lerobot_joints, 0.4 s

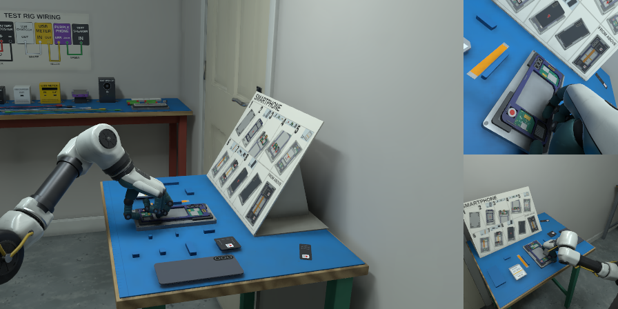R joints 8 7 114 -22 -95 45, 425 -344 13, -2 -2 -100, 62 -78 0, 21, tips 17 21 107, 17 71 108, 6 43 70, -10 41 62, -22 39 56. Torso joints 321. Base. Camera -438 -890 480, 89 35 -28, 38 -92 4
{"j1.pos": 8.1, "j2.pos": 7.4, "j3.pos": 113.8, "j4.pos": -22.2, "j5.pos": -95.0, "j6.pos": 45.2, "grip.pos": 22, "thumb_x.pos": 16.9, "thumb_y.pos": 20.9, "thumb_z.pos": 106.9, "index_x.pos": 16.7, "index_y.pos": 70.7, "index_z.pos": 108.2, "middle_x.pos": 6.1, "middle_y.pos": 43.1, "middle_z.pos": 70.0, "ring_x.pos": -10.0, "ring_y.pos": 40.8, "ring_z.pos": 61.9, "little_x.pos": -21.6, "little_y.pos": 39.5, "little_z.pos": 55.9, "t1.pos": 320.5, "forward.pos": 0.0, "left.pos": 0.0, "turn_left.pos": 0.0}

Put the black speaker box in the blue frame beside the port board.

{"j1.pos": 8.4, "j2.pos": 7.3, "j3.pos": 114.5, "j4.pos": -22.3, "j5.pos": -95.8, "j6.pos": 44.7, "grip.pos": 19, "thumb_x.pos": 17.1, "thumb_y.pos": 23.3, "thumb_z.pos": 106.3, "index_x.pos": 16.5, "index_y.pos": 70.5, "index_z.pos": 108.2, "middle_x.pos": 6.1, "middle_y.pos": 43.6, "middle_z.pos": 73.6, "ring_x.pos": -10.0, "ring_y.pos": 40.5, "ring_z.pos": 65.2, "little_x.pos": -21.3, "little_y.pos": 39.2, "little_z.pos": 59.2, "t1.pos": 320.5, "forward.pos": 0.0, "left.pos": 0.2, "turn_left.pos": 0.0}
